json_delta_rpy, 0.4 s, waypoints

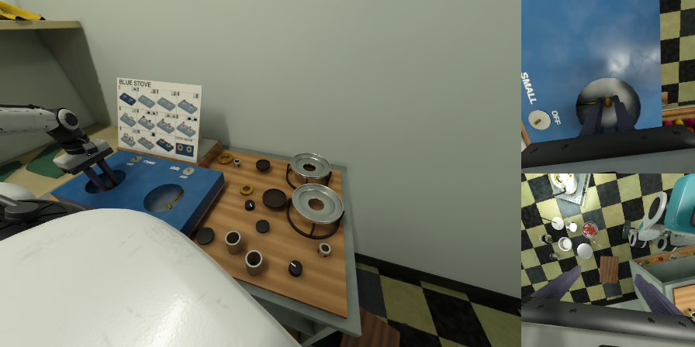R 220 -381 210, 0 0 -100, 0 100 0, 128. L 123 763 58, 0 1 -100, -92 -38 0, 26. Base. Head 40 41. Camera 134 54 517, 57 48 -66, 64 -76 0

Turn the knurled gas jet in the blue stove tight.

{"right": {"position": {"x": 0.0, "y": 0.0, "z": -0.1}}, "left": {"position": {"x": -0.2, "y": -0.1, "z": -0.1}, "rotation": {"roll": 0.0, "pitch": -0.2, "yaw": 47.6}}, "base": {"forward": -0.1, "left": 0.1, "turn_left": 0.0}}
